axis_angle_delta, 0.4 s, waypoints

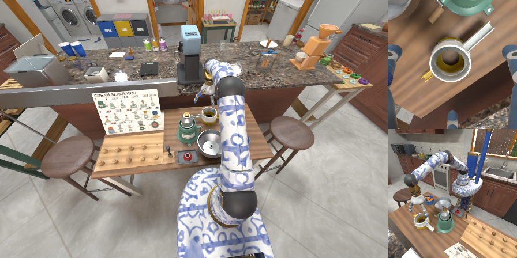R 656 -21 200, -2 0 -100, 96 29 -2, 142, tips 0 -82 146, 71 41 147, -71 41 146. Base. Head -6 54. Camera 13 143 800, 58 -7 -81, -11 -99 0

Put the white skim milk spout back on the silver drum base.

position: 1.9 -2.8 -7.4; rotation: 0.03 -0.01 1.00 39.1; gripper: 14.2; thumb: 0.0 0.0 -0.1; index: 0.0 0.0 0.0; middle: 0.0 0.0 0.0
base: 0.0 0.0 0.0
